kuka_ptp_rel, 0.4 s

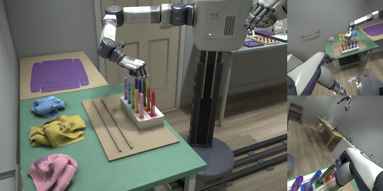R joints 77 88 -93 95 -32 66 93, 424 -381 986, 0 34 -94, 28 90 33, 0, tips 21 44 80, 17 48 124, 6 43 74, -10 40 66, -22 39 59. L joints -34 134 60 113 145 -55 5, 401 79 1254, -31 -16 -94, -60 80 6, 96, tips 15 12 123, 21 -106 124, 4 -106 125, -13 -107 122, -28 -104 102. Torso joints 726. Base. Camera 1503 -284 1456, -89 -8 -45, -9 100 0

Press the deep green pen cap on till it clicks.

R: PTP_REL {A1 -1.57, A2 -0.81, A3 -0.89, A4 -1.77, A5 1.07, A6 -0.38, A7 -2.78}
R: SET_index({index_x 0.3, index_y -0.1, index_z 0.4})
L: PTP_REL {A1 -0.31, A2 0.54, A3 0.06, A4 -0.46, A5 0.08, A6 0.07, A7 -0.05}
